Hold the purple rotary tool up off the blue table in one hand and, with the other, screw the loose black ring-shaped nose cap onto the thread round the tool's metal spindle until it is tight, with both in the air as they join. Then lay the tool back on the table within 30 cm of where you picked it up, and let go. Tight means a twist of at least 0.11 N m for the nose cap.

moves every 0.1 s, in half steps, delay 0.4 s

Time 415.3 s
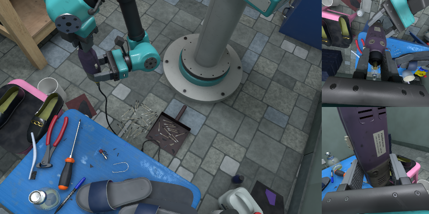C565 R451676365407494464464500593053 L453643364500600500584500446026

hold
hold
hold
hold
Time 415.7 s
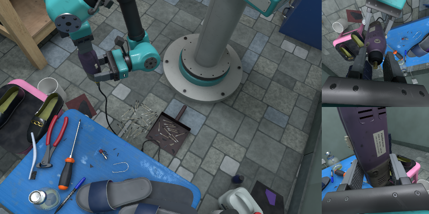C565 R451676365407494463463500593053 L453643364500600501548500413036

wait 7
L500500500498458501500
L500500500498414501500
L500500500500396500500
L500500500500396500500
L500502500500396500500
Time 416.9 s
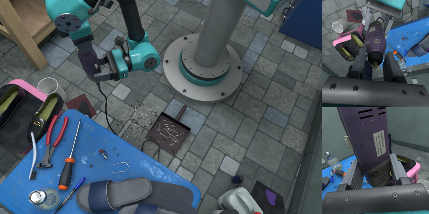C565 R451676365407494463463500593053 L453643364500600500552500415036

L500500500500398500500
L500500500500398500500
L500500500500396500500
L500500500498394501500
